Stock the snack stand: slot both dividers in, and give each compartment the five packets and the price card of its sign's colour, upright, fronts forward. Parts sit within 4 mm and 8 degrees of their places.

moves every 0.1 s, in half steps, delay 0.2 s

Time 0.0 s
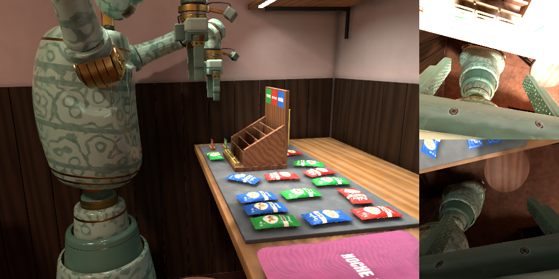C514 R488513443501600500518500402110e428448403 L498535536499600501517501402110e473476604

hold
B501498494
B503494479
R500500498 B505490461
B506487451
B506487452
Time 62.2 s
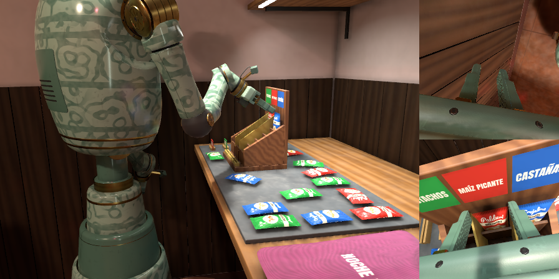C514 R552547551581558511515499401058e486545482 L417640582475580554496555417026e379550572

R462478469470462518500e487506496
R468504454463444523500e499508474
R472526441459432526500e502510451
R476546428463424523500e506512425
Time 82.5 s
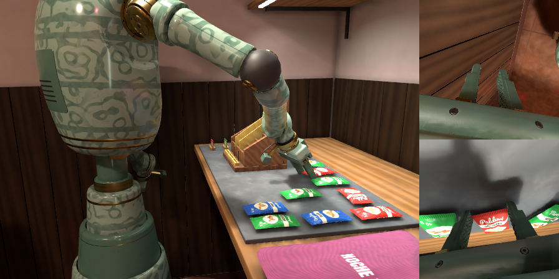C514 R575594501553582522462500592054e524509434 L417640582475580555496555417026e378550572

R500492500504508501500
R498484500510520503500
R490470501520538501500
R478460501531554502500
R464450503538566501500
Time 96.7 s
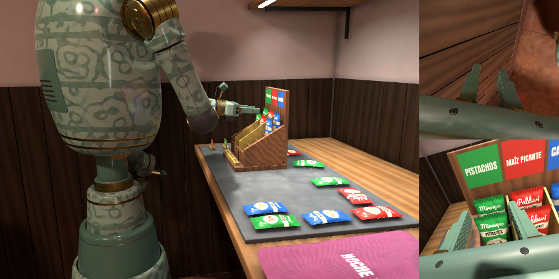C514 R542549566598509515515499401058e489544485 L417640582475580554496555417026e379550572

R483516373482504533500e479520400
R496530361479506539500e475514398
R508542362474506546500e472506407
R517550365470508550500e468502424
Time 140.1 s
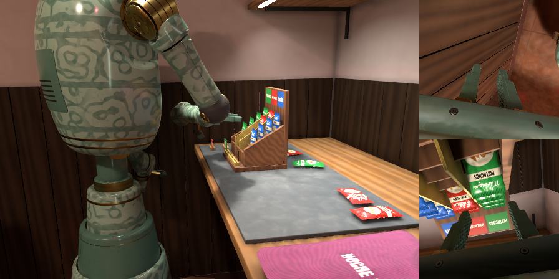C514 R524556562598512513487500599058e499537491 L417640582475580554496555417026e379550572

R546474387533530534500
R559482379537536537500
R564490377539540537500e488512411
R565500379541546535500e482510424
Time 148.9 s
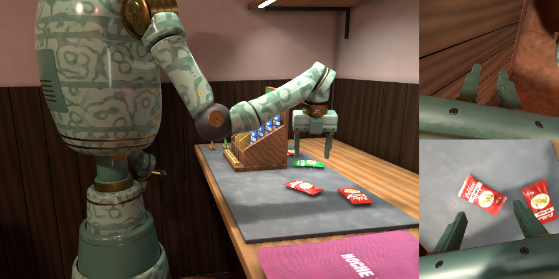C514 R567570470503598518599500485071e498539444 L417640582475580554496555417026e379550572

R484516528493594511500e483516524
R483522524489594509500e482518533
R479526523489594506500e477522541
R479526523486594502500e472524550
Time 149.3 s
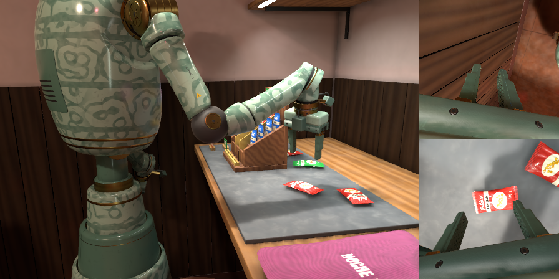C514 R564571476507599514562506422071e496541445 L417640582475580554496555417026e379550572

R480524519488594498500
R480520517489592493500
R480518515489592489500e461518570
R481518513490592487500
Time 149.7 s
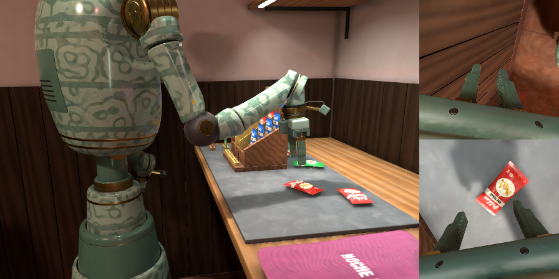C514 R559576480511599498499498400071e490545455 L417640582475580554496555417026e378550572

R483516510494588485500
R487514506496578484500
R492510503498558486500
R496508501501538490500
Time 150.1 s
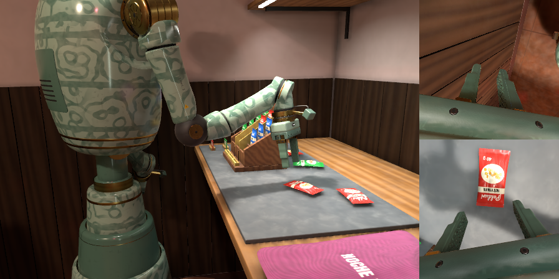C514 R556580483515598484439496421071e483548468 L417640582475580554496555417026e379550572

hold
R500502500500504498500
R500500500500500500500
hold
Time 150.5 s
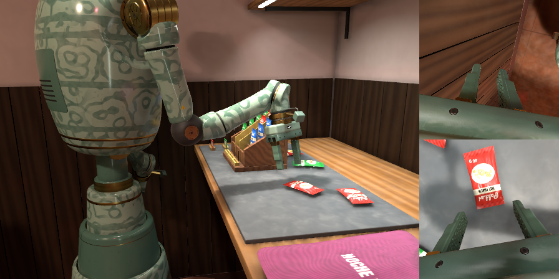C514 R555581483516597480422500437071e480549472 L417640582475580554496555417026e379550572

hold
R500512500500500500504e502502486
R500526500e501502476
R500546500e500502470
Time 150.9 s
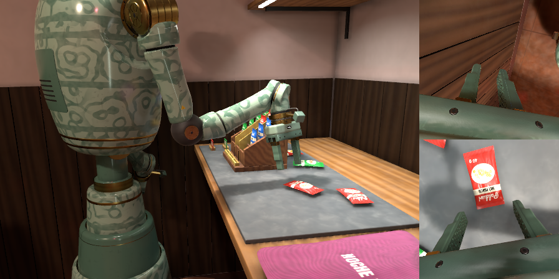C514 R555582483516597480422500437072e480549472 L417640582475580554496555417026e379550572

R498558502e500502468
R498554500
R500536500
R500518498
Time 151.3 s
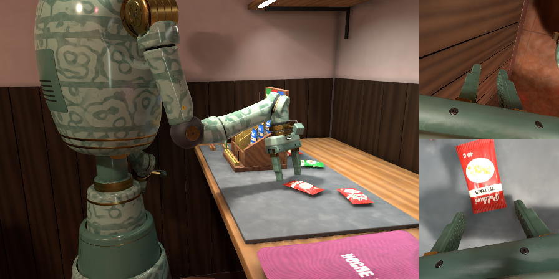C514 R555592483516597480422500437075e480549467 L417640582475580554496555417026e379550572

hold
hold
hold
R500498500500500500477
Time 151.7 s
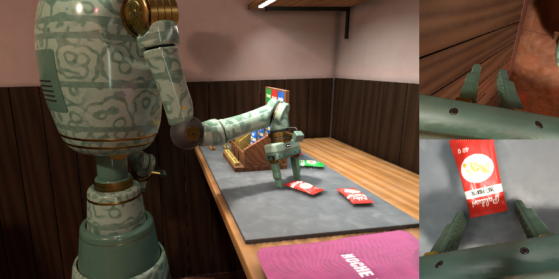C514 R555595483516597480422500437075e480549464 L417640582475580554496555417026e379550572

hold
hold
R500500500
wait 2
R500492502498486498500
R502484502496472497500
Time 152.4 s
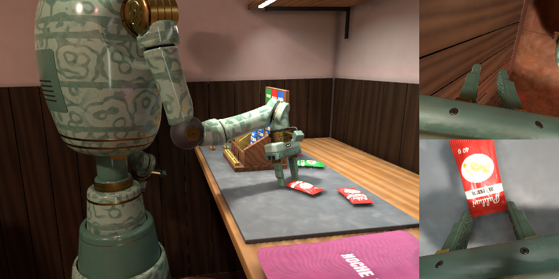C514 R555595483516597480422500437054e480549464 L417640582475580554496555417026e379550572

R502468498489454491500
R503454496482438484500e495494430
R501440496473426475500e498488407
R499432496461424467500e502480395
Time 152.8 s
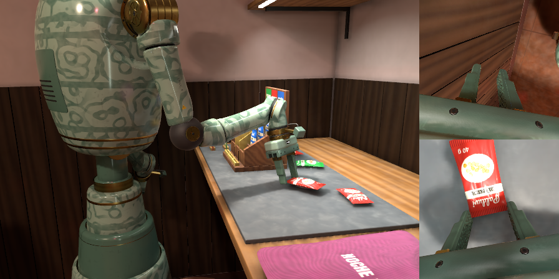C514 R555592483523595480435499424054e480549460 L417640582475580554496555417026e379550572

R494426499454428460500
R489422506450432454500
R480418517447434450500
R473418526447436450500e533452427
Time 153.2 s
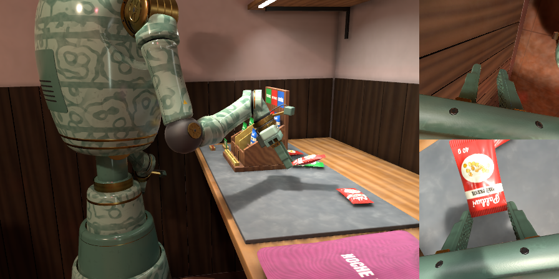C514 R556580483549584477475489404054e480546440 L417640582475580555496555417026e379550572

R465416541445434451500e543452442
R459418554443436453500e548460465
R456424566438442458500e550476493
R455426574432446460500
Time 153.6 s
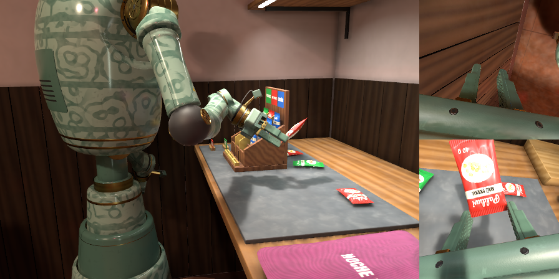C514 R551563487584552483511454412054e486536425 L417640582475580555496555417026e379550572

R458432580423452464500
R462442582417462467500
R469452583412470471500e543512569
R474460582410474477500e542512577
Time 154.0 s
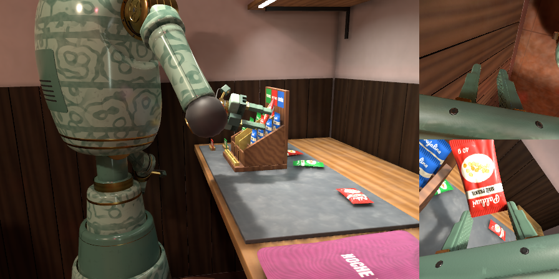C514 R540547503598521507522412458054e495533427 L417640582475580555496555417026e379550572

R480466581407478484500e537512584
R484472577408482488500e528510587
R486476576404484488500e524506590
R488480574404482490500e520502588
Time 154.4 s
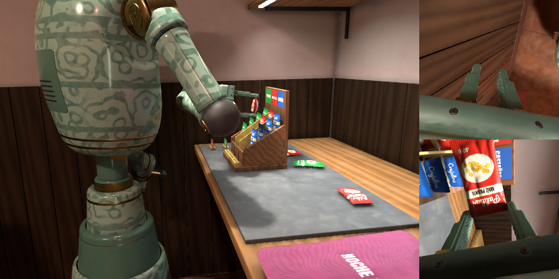C514 R535539518598513515510402515054e503536442 L417640582475580554496555417026e378550572

R491486572402482495500e518498588
R495490569407482496500
R498496565411482498500
R499502557421482498500
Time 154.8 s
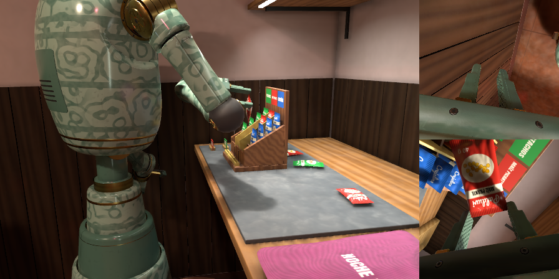C514 R532535535597519516498441580054e507537461 L417640582475580555496555417026e379550572

R503510538441486500500e503494540
R505512522466490498500e502496518
R503508508484496498500
hold
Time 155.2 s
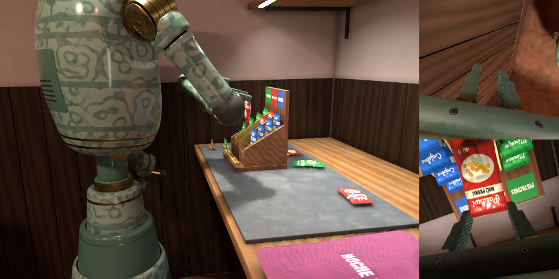C514 R532535546595526514488493599054e508535474 L417640582475580554496555417026e379550572

hold
hold
R512510500
R523522505500498500500
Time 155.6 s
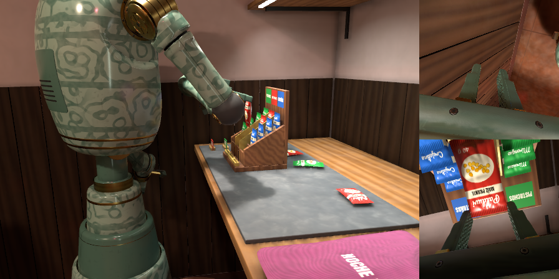C514 R533536548595527513486500599054e508535475 L417640582475580554496555417026e379550572

R533532508
R535538507
R527546505
R514548502498500500500
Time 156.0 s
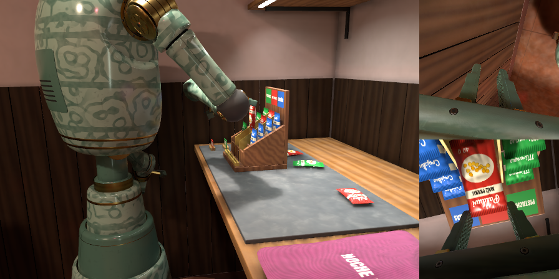C514 R537540548595526514485500599054e511533474 L417640582475580554496555417026e379550572

R504550499
R500548500
R498544500
R498536500e501498504
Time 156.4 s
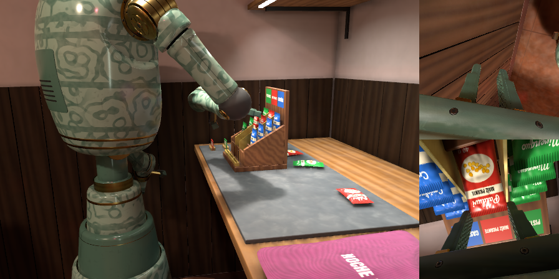C514 R541551549595526514486501599054e513532474 L417640582475580554496555417026e379550572

R500522500e503496504
hold
hold
R500502500500500502503
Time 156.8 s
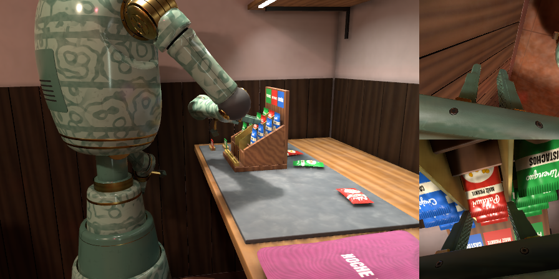C514 R541557549596526514486501599054e513532475 L417640582475580554496555417026e379550572

hold
hold
hold
R486488498
R473476495
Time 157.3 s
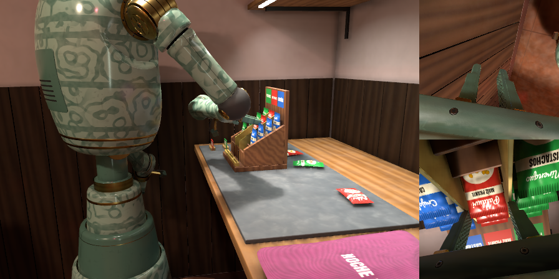C514 R541558549595527514486500599057e512532475 L417640582475580554496555417026e379550572

R461460491504500501500
R464448487513502504500
R485432476530508512500
R516418466545516520500
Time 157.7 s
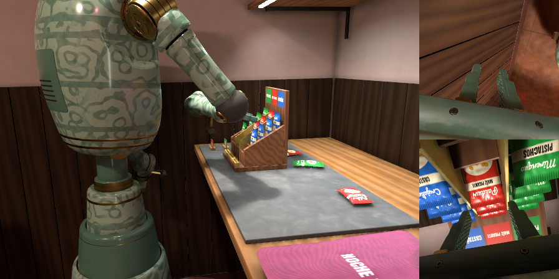C514 R536553548595527514485500599057e510534474 L417640582475580554496555417026e379550572

R550412453560522528500
R573416444567526536500e518488451
R588430434566530542500e519484447
R593446425561532547500e513486448
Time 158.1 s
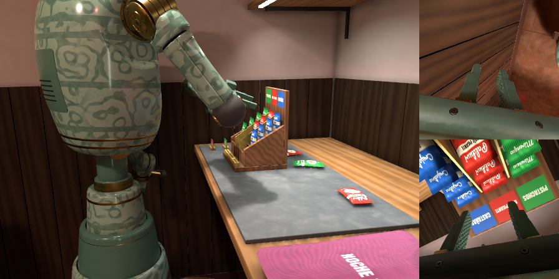C514 R538538542592536515497469595057e509535467 L417640582475580554496555417026e379550572

R594470415553532552500
R591494409544532555500
R589522408536530560500
R585544412533528564500
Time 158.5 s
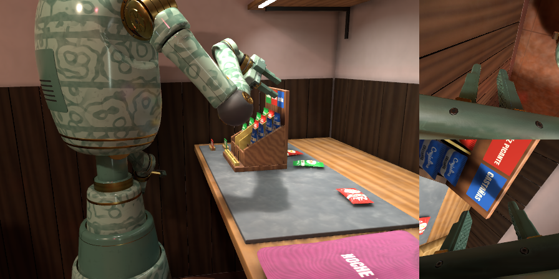C514 R554527529582555517527438573057e512532456 L417640582475580554496555417026e379550572

R578568431535528566500
R567586457537532564500
R551602501542536559500e494514531
R538610541547538554500e487526558
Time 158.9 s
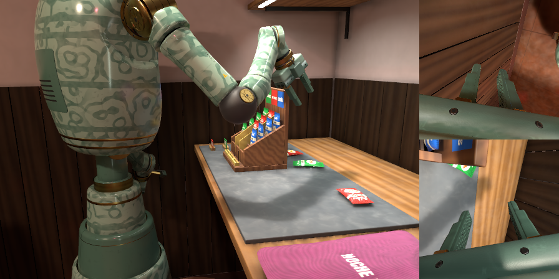C514 R574535509550584522572446543057e513529447 L417640582475580555496555417026e379550572

R524608576551542548500
R514600591548542540500
R506590592541538535500
R501578581534530530500
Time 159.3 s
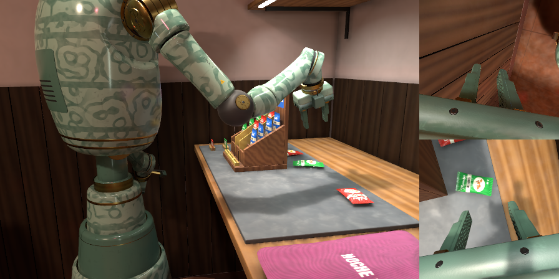C514 R582554513525589539594469511057e512533457 L417640582475580554496555417026e379550572

R498558559523522521500
R496538533512514513500
R498518514505506505500
hold
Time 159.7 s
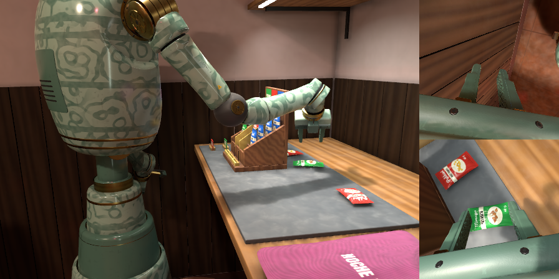C514 R584574531515580559598497479057e509535468 L417640582475580554496555417026e379550572

R498500502500500500500
R498500500
R498502500500500500479
R500512500
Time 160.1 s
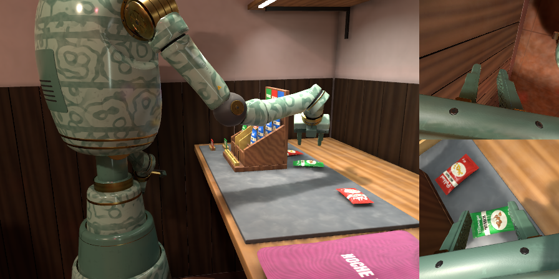C514 R584576533515579560597500476057e509535470 L417640582475580554496555417026e379550572

R500526500
R500544500
R498556500498498498500
R498552500
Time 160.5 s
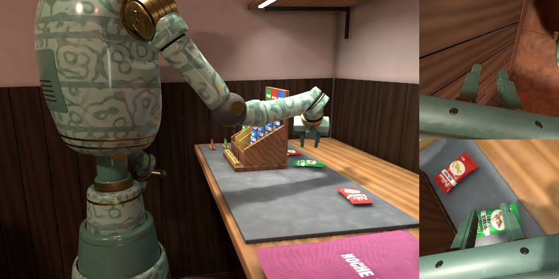C514 R584578533515579560597500476036e509535470 L417640582475580554496555417026e379550572

R500536500500500500500
R500518500
hold
hold
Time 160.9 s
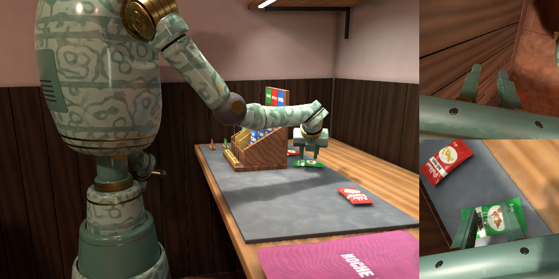C514 R583589533514579560597500477036e509535472 L417640582475580554496555417026e379550572

R498500500
R498504500
R500508500
R500510500
R500500500
